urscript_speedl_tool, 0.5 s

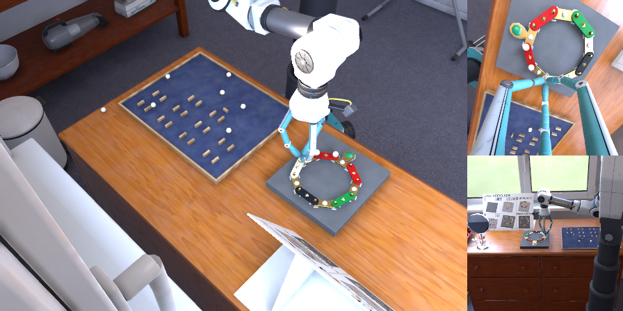R 141 778 633, 0 100 0, -76 0 -65, 5, tips 0 -8 200, 8 5 199, -8 5 199. Base. Camera 837, -2 78 63, 100 3 0

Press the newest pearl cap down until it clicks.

speedl(in_tool([0.000, 0.001, 0.007, 0.00, 0.00, 0.00]), a=5)
rq_move(255)
set_thumb([0.000, 0.013, -0.003])
set_index([-0.012, -0.008, -0.003])
set_middle([0.015, -0.007, -0.004])
set_base([0.000, 0.000, 0.000])
